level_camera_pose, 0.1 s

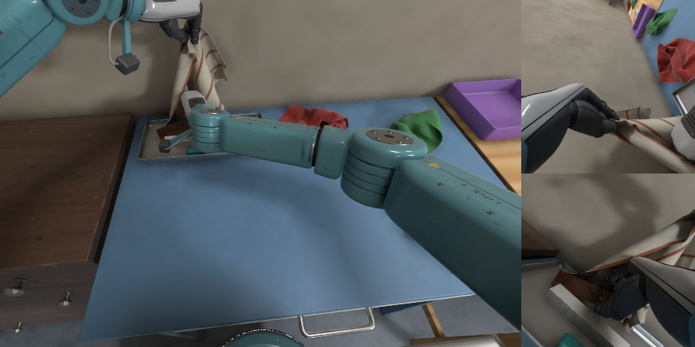R -175 433 478, -25 89 39, -23 -44 87, 28, tips 15 25 124, 21 68 125, 4 69 125. L -137 227 491, -6 79 61, -84 29 -46, 0, tips 16 -40 125, 25 -49 125, 4 -45 125. Base. Head -6 54. Camera 1262, 0 81 58, 100 0 0
R456608370475589539477456587028t500500500i500500500m500500500 L466557373494579561416529454000t500500500i500500500m500500500 B500500500 E500500

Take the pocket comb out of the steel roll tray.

R456608370475590535477459589028m500499499 Lt502481493i494512495m501505497
